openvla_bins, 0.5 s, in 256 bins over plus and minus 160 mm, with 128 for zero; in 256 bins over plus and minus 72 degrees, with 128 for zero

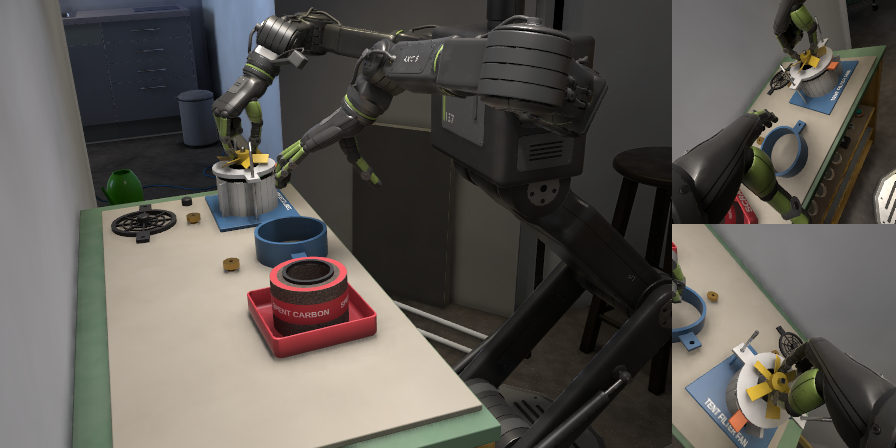R -179 -138 1301, 4 92 39, -82 25 -51, 15, tips 15 25 124, 19 64 125, 7 46 63, -10 43 56, -22 42 50. L -10 -63 1129, 5 91 42, 97 5 -22, 96, tips 15 29 113, 21 -123 113, 4 -123 115, -12 -123 111, -29 -118 91. Base. Camera 486, -4 -92 -38

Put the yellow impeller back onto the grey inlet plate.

128 128 128 128 128 128 85 132 118 129 124 138 128 128 126 135 128 126 135 128 126 132 128 128 128 128 128 128 255 128 128 128 128 128 128 128 128 128 128 128 128 128 128 128 128 128 128
